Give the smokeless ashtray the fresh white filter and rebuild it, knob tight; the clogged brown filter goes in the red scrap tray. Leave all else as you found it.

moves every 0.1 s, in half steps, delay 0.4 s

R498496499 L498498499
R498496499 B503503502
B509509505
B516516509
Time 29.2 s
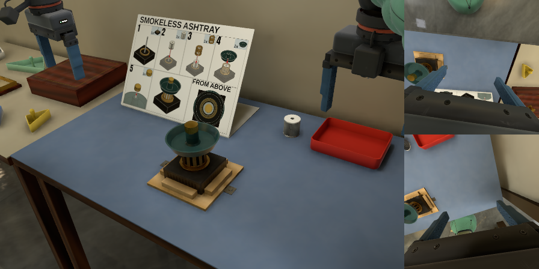C534 R551574367500600500575500434110e528539243 L414574432500600500425500566110e289538446

B521522512
B522524514
B519520512
B514514508
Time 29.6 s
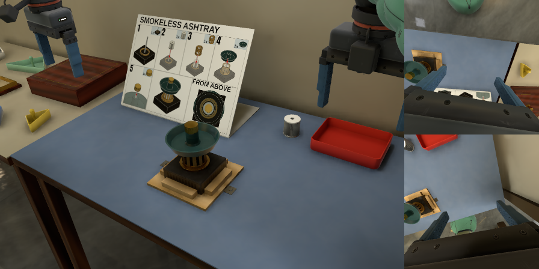C534 R549574375500600500576500435110e529539252 L411574437499600500424499565110e286538450

hold
hold
hold
hold
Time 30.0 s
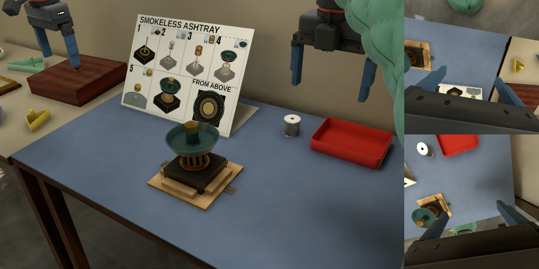C534 R544574395500600499578499438110e528539269 L404575453500600499422500562110e279538460

hold
hold
hold
hold
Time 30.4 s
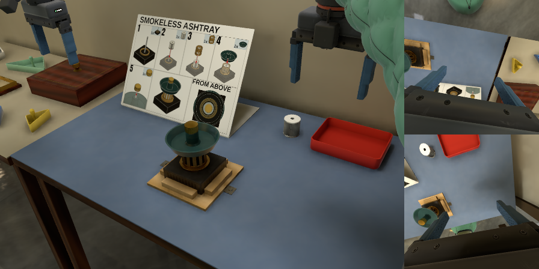C534 R544574394500600500578500438110e528539270 L404574452500600500422500562110e279538460

hold
hold
L515502492500504500460
L538506483501510498460
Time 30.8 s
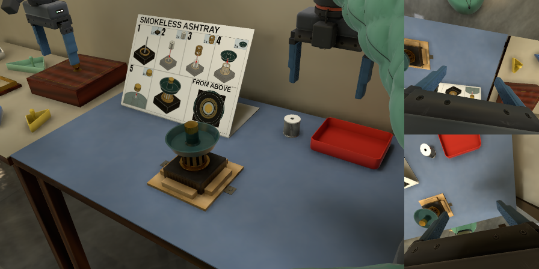C534 R544574395500600500578500438110e528539270 L404574453500600500422500562110e279538460

L565512470501518498460e573490510
L583516459500524500460e596486510
L593520453500526500475e609490510
L595520454500526500500e610496509
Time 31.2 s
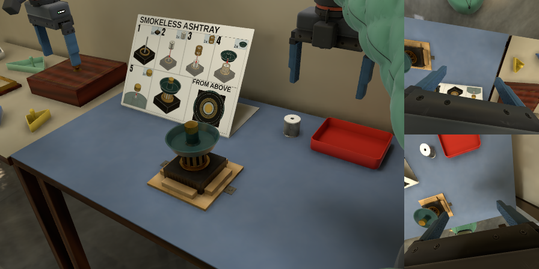C534 R544574394500600500578500438110e528539270 L408575451500600500424500565093e283537461

L594522456500526500500e609500506
L594522456501526498500e611504502
L591522457499526497500e608508499
L591524457499526497500e609512497
